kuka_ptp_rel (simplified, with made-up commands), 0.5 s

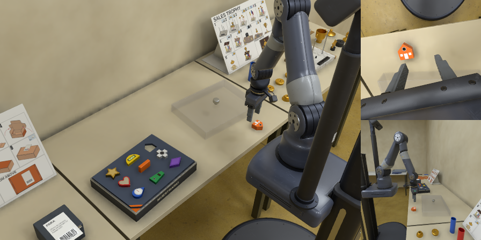R joints 27 43 112 1 24 -36, 364 -150 93, 0 1 -100, -15 99 1, 58. Torso joints 556. Base. Camera -380 1050 1232, 53 -54 -65, -70 -71 2

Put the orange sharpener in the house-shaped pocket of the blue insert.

PTP_REL {A1 5.21, A2 7.05, A3 -3.68, A4 0.26, A5 -3.40, A6 0.23}
